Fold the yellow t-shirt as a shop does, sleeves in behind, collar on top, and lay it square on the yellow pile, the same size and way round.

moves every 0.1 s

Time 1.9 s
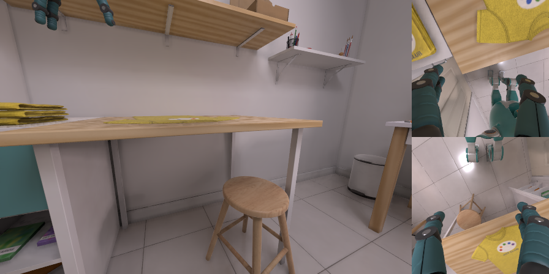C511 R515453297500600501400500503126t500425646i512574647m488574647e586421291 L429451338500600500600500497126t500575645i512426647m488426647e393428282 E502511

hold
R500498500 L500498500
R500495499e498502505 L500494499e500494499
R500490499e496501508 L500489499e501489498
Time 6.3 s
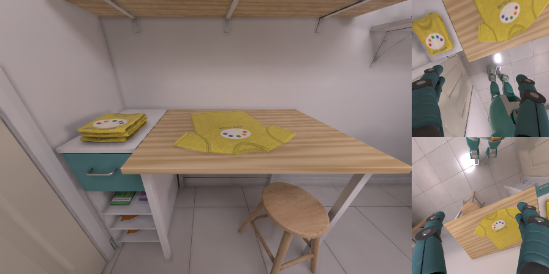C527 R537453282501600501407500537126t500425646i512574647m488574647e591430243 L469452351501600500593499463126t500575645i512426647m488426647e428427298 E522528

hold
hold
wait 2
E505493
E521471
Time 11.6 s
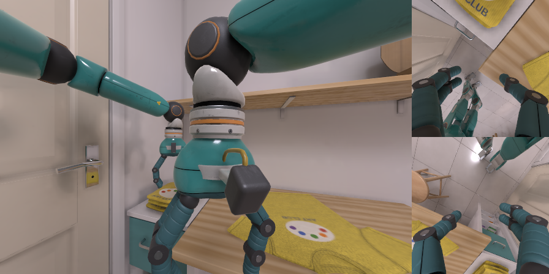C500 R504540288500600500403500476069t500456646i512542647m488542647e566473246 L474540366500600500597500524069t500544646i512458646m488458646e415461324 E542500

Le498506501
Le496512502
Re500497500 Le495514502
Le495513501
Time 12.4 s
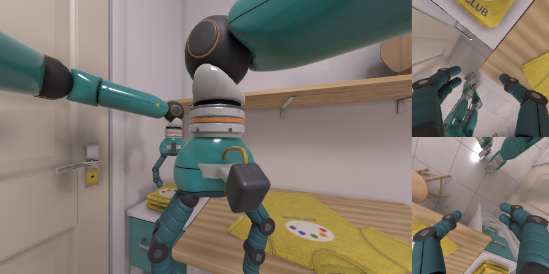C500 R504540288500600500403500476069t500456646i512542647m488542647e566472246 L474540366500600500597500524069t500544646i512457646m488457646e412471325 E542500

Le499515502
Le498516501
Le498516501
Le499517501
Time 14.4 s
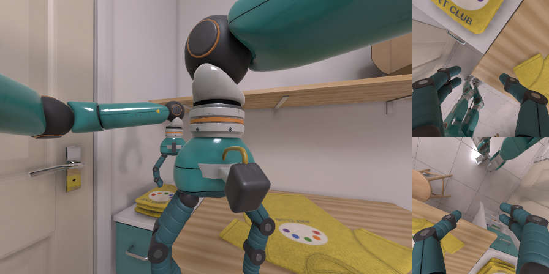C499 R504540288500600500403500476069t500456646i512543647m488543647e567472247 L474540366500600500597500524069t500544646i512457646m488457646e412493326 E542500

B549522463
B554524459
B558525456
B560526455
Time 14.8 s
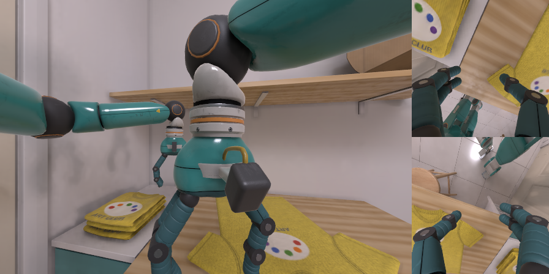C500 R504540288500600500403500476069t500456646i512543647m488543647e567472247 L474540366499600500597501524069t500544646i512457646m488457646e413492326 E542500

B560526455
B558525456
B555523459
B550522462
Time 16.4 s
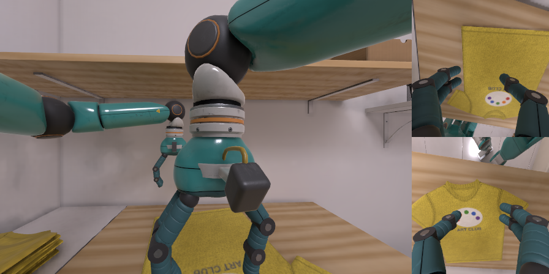C500 R504540288500600500403500476069t500456646i512543647m488543647e566472246 L474540366499600500597501524069t500544646i512457646m488457646e412492326 E542500

E499503
E496520
E491550
E485584
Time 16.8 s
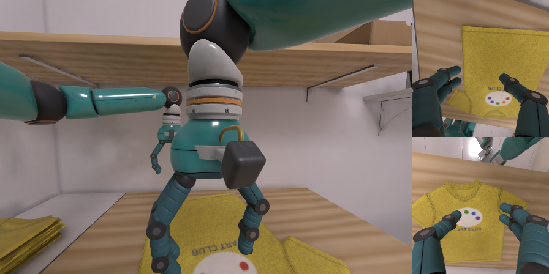C506 R502537287500600500403500474069t500456646i512543647m488543647e566470247 L471537364499600500596501526069t500544646i512457646m488457646e410490323 E541507

E481608
E480616
E482605
E487577
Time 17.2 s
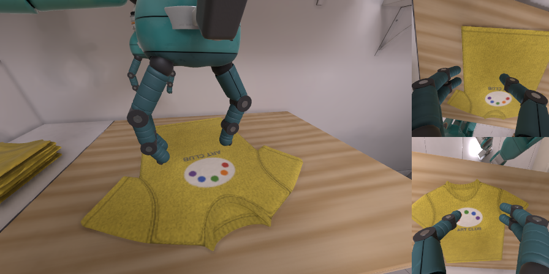C534 R497525286500600500406500467069t500456646i512543647m488543647e564458251 L460525361499600500594501534069t500544646i512457646m488457646e403478315 E536534

hold
hold
hold
hold
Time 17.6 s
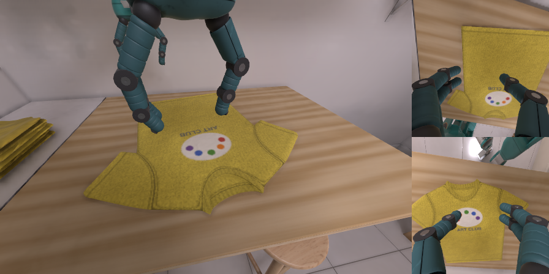C539 R496523287500600500406500465069t500456646i512543647m488543647e564456253 L458523361499600500594501535069t500544646i512457646m488457646e401476314 E535540

hold
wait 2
R499503499 L499504503
R497507499 L498508506
R495513498t500505500i500496500m500496500 L497512510t500495499i500504500m500504500
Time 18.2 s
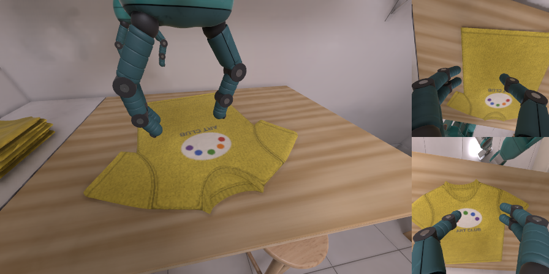C539 R496525286500600499406500465069t500456646i512542647m488542647e563456253 L458525363499600500594501535069t500544646i512457646m488457646e402476314 E535540

R495516497t500503500i500497500m500497500 L496515513t500497500
R494519497t500505500i500496500m500496500 L496519515t500495500i500504500m500504500
R493521496t500513498i500490499m500490499 L495522516t500487498i500510499m500510499
R494523497t500502500i500499500m500499500 L495523515t500498500i500502500m500502500
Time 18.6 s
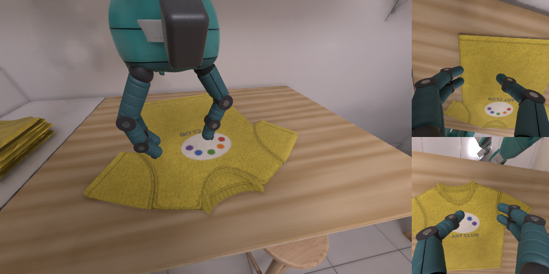C539 R493534285500600499406500465053t500466645i512536646m488536646e561461254 L456534370499600500593501535053t500535645i512464646m488464646e404480315 E535540

R494523497t500509498i500492499m500492499 L495522514t500491498i500508499m500508499
R494523497t500498500i500499500m500499500 L496523513t500501501i500501501m500501501
R495523497t500502500i500496500m500496500 L496524512t500498501i500503501m500503501
R495524497t500503500i500498500m500498500 L497524511501501499500t500497500i500502500m500502500
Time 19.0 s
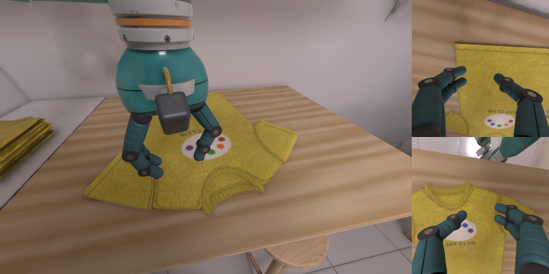C539 R491544284500600499406500465049t500467645i512533646m488533646e559467255 L454544375500600500594500535049t500533645i512467647m488467647e408484316 E535540

R496524497t500501501e494511501 L497524510t500499500i500502500m500502500
R496525498t500504500i500497500m500497500 L497524509t500496499i500503499m500503499
R497525498t500499500i500500501m500500501 L497524508t500501500i500501500m500501500
R498524498t500499500i500499500m500499500 L498524507
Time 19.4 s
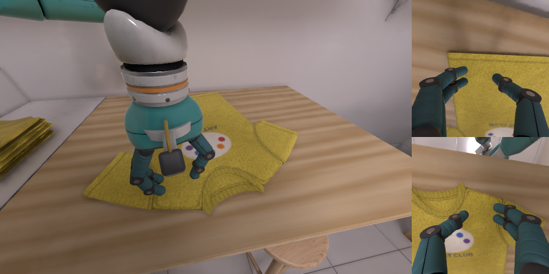C539 R489555283500600500406500465045t500469645i512531647m488531647e556473255 L453555379500600500594500535044t500531645i512470646m488470646e411489316 E535540

R498521499 L498522506t500502501
R498516499 L499516504
R499511499 L500511502
R500506499 L500505501
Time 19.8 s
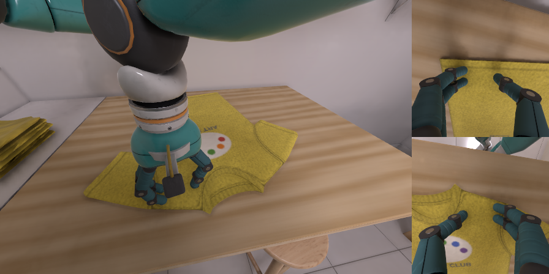C539 R489561282500600500406500465045t500468645i512530646m488530646e555478255 L452561380500600500594500535046t500532646i512469646m488469646e414492316 E535540

R500502500
hold
hold
R500503500 L500503500
R500506500 L500506500
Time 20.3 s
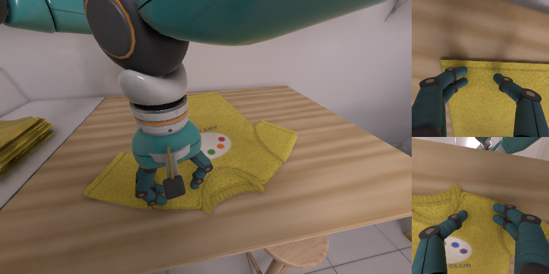C539 R489562282500600500406500465045t500468645i512530646m488530646e554479255 L452562381500600500594500535046t500532646i512469646m488469646e414492316 E535540

R500506500 L500507500
R500505500 L500505500
R500504500 L500503500
L500503500
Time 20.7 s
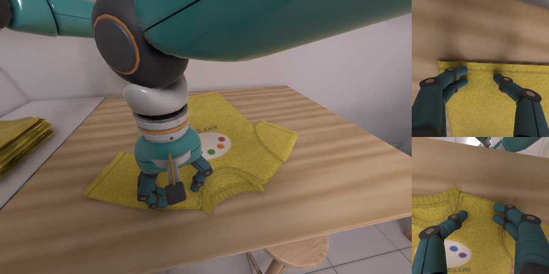C539 R489564282500600500406500465045t500468645i512530646m488530646e554480255 L452564381500600500594500535046t500532646i512469646m488469646e415493316 E535540

R500501500
hold
hold
R500503500t500500501m500501501 L500503500
R500504500 L500505500i500499501m500499501
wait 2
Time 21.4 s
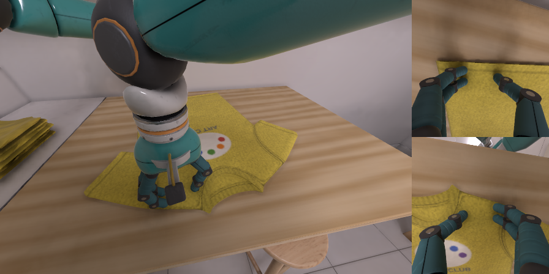C539 R489564283500600500406500465045t500468645i512530646m488530647e554480255 L452564381500600501594500535046t500532646i512469647m488469646e415494317 E535540

R500503500499500501500m500500501 L500504500499500501500
R500503500499500502500t500506499i500496500m500495499 L500502500t500493498i500505499m500505499
Rt500515496i500490498m500489497 L500502500499500501500t500484496i500512497m500512497
R500503500t500524493i500483496m500482495 Lt500476492i500519495m500519495
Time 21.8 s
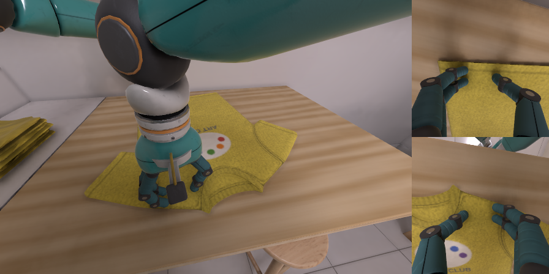C539 R489564283499600500406499465038t500472645i512527646m488527646e554480255 L452564381499600500594501535037t500527644i512473646m488473646e416493317 E535540

Rt500521493i500484496m500484496 Lt500478492i500518495m500518495
Rt500511497i500490498m500490498 Lt500488497i500511498m500511498
Rt500501502i500497501m500497501 Lt500500502i500503501m500503501
Rt500496503i500501501m500501501 Lt500505504i500498502m500498502
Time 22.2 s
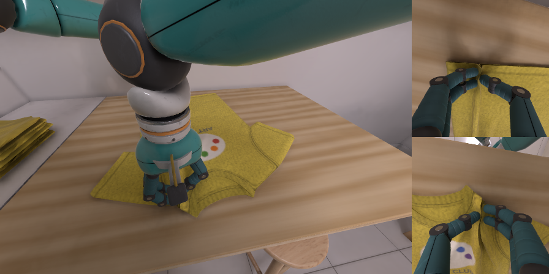C539 R489565282499600500406499465005t500490640i512513643m488513643e555481254 L452564381499600499594502535002t500508639i512488642m488488642e416493317 E535540

Rt500491504i500505502m500505502 Lt500510505i500493503m500493503
R500500500t500487504i500510503m500510503 Lt500514505i500489503m500489503
Rt500487504i500511503m500511503 Lt500514504i500489503m500489503
Rt500488503i500508502m500510502 Lt500511502i500491502m500491502
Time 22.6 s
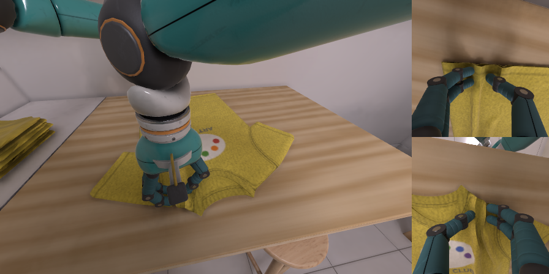C539 R489564282498600500406498465023t500480644i512521646m488520646e555481254 L452564381499600499594502535023t500520644i512480646m488480646e416493317 E535540

Rt500490502m500508501 Lt500509501i500493501m500493501
Rt500491502m500506501 Lt500507501i500495501
Rt500492502 Li500495501
Rt500500501i500498500m500499500 Lt500499500i500501500m500502500
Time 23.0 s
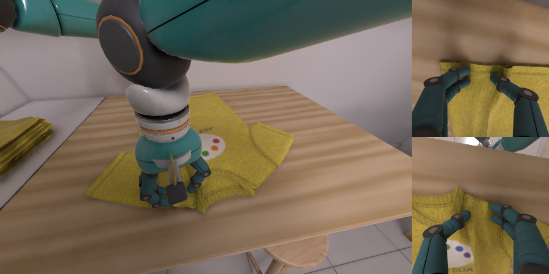C539 R488564282498600500406498465035t500474645i512525647m488527647e555480255 L452564381499600499594501535035t500526645i512475647m488474646e416493317 E535540

Rt500509498i500493498m500492498 Lt500491498i500508498m500508498
Rt500516495i500488496m500487496 Lt500484495i500514496m500514496
Rt500517494i500487496m500486496 Lt500482494i500515496m500515496
Rt500515495i500488497m500487497 Lt500484494i500513496m500513496
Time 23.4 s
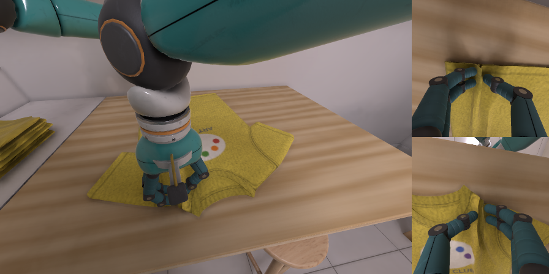C539 R489565282499600499406498465008t500489641i512513643m488515643e555481254 L452564381498600499594502535006t500510640i512488643m488487643e416493317 E535540

Rt500507498i500493499m500493499 Lt500493499i500507499m500507499
Rt500502500m500496500 Lt500499502i500503501m500503501
Rt500498502i500500501m500500501 Lt500504503i500499502m500499502
Rt500496503i500501502m500501502 Lt500504503m500499502
Rt500495503i500503502m500503502 Lt500504503i500498502m500498502
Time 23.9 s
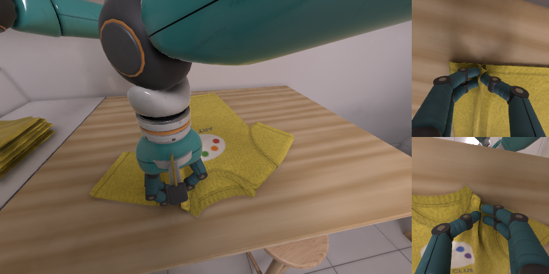C539 R489565282498600499406498465002t500491641i512510644m488511644e555481254 L452564381499600499594502535001t500509642i512491644m488490644e416493317 E535540

Rt500495503 Lt500504503i500497502m500498502
Ri500502501m500502501
Rt500497502i500502501m500502501 Li500499501
Ri500502501m500502501
hold
Rt500504499i500496499m500497499 Lt500498500i500502500m500502500
Rt500512495i500490496m500490496 L500502500t500494498i500504499m500504499
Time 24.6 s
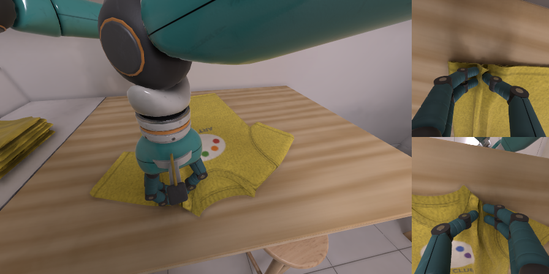C539 R489564282498600499406498465008t500488644i512512645m488513645e555481254 L452564381499600499594502535005t500512644i512489646m488489646e416493317 E535540

R500502500t500518491i500485494m500485494 Lt500493497i500505498m500505498
Ri500487495m500487495 Li500505498m500505498
Rt500515492i500486494m500487495 Lt500489495i500509496m500510496
Rt500514492 Lt500482490i500515493m500515493
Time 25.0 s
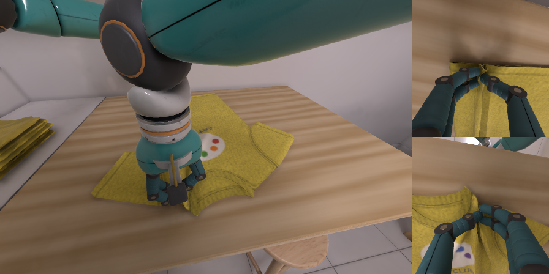C539 R489565282498600500406498465000t500496641i512507644m488506643e555481254 L452564381498600499594502535000t500507643i512493644m488493644e416493317 E535540

Rt500514493i500486494
Rm500490496
Rt500512494i500487494 Lm500514494
hold
Rt500513493i500487494m500490496
Ri500487494 Lt500483490i500514493
Rt500514492m500490495 Lm500514493
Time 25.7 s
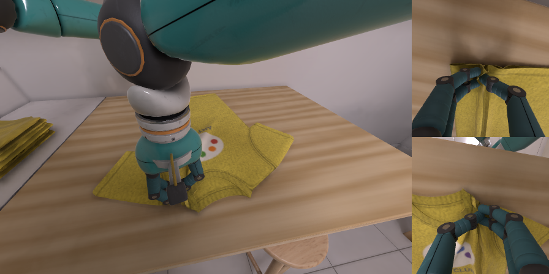C539 R488564282498600500406498465000t500499641i512504644m488502643e555481254 L452564381498600499594502535000t500506642i512494644m488494644e416493317 E535540

R501500500i500486494m500489495 L500499500
R501497500 L500497500
R500495500t500510494i500490495m500492496 L499495501
R499494501t500499501i500500499m500499500 L499494501
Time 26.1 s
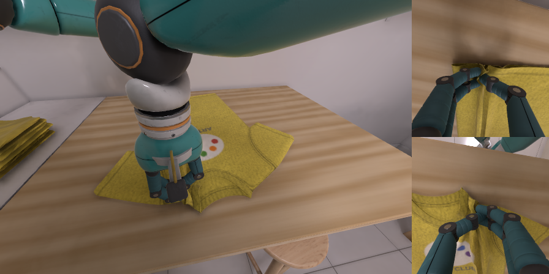C539 R489563282499600499406498465000t500502640i512500643m488501643e555480254 L452563381499600499594502535000t500506642i512494644m488494644e416493317 E535540

R499496502t500483505i500514503m500513503 L500494500
Rt500486506i500510504m500510504 L500494500
R499500502t500480505i500516503m500516503 L500494500
Rt500489503i500508502m500507502 L500495500
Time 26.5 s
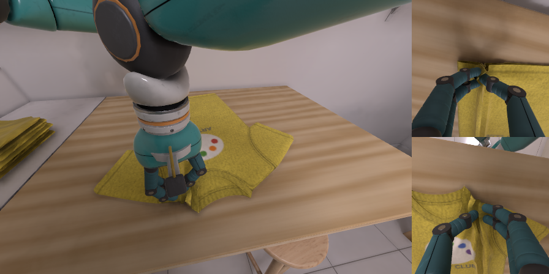C539 R488562283499600499406498465011t500485645i512513646m488513647e555479255 L452560381499600499594502535000t500506642i512494644m488494644e415492317 E535540

R499500501t500489501i500511501m500510501 L500495500
R500500501t500495500i500505500m500504500 L500494500
R500500502t500492500i500509500m500510500 L500495500
Rt500495500i500505500m500505500 L500496500
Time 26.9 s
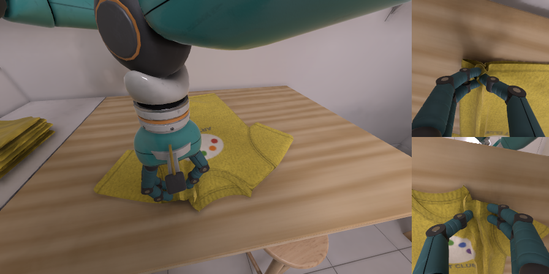C539 R488562284499600499406498465027t500477645i512521647m488521647e554479255 L452558381498600499594502535000t500506642i512494644m488494644e415491317 E535540

R499500501t500492500i500509500m500509500
R499500501i500505500m500505500
Rt500492500i500509500m500509500
Rt500487500i500513500m500513500
